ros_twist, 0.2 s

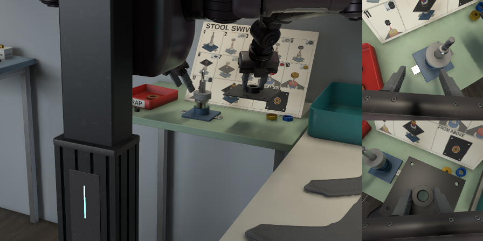R 454 -200 136, 46 24 -85, 48 -88 1, 42. L 473 33 100, 44 -29 -85, -55 -83 0, 67. Base. Camera -1122 -642 560, 87 37 -32, 40 -92 3

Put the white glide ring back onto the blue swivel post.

right_twist: {linear: {x: 0.041, y: 0.175, z: 0.121}, angular: {x: 0.00, y: 0.00, z: 0.00}}
right_gripper: {position: 0.032}
left_twist: {linear: {x: -0.054, y: 0.237, z: -0.041}, angular: {x: 0.00, y: 0.00, z: 0.20}}
left_gripper: {position: 0.064}
cmd_vel: {linear: {x: 0.000, y: 0.000}, angular: {z: 0.00}}
